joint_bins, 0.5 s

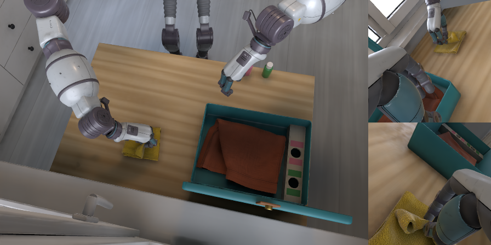R joints 109 35 -95 64 123 -59 -71, 863 -165 805, 1 0 -100, 7 100 0, 0, tips 20 52 151, 26 72 155, 6 70 154. L joints 124 59 -98 114 85 -49 9, 703 173 970, 1 1 -100, -68 73 0, 37, tips 22 -29 153, 30 -87 154, 6 -86 154. Torso joints 410. Camera 1217 38 1873, -37 -4 -93, 0 100 -4

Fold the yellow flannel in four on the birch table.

128 127 128 128 128 128 129 0 128 128 128 128 128 128 128 128 128 128 128 128 128 128 128 128 79 128 128 128 128 128 128 128 128 128 128
